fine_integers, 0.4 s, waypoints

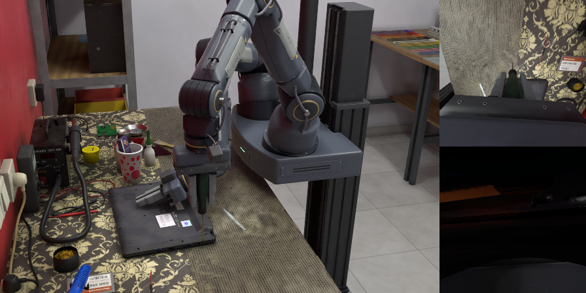R 502 208 35, 91 -7 -41, 8 100 0, 8. L 396 507 195, 0 0 -100, 100 0 0, 26. Base. Camera 588 1452 747, -22 -89 -41, -97 23 1
50202,20761,3547,740,19892,-545,761,39583,50716,19502,-22139,-22242,22,2625,0,0,0

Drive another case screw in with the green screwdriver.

50026,20690,7050,788,21329,-496,880,39588,50712,19519,-22139,-22241,19,0,-9,-1,0
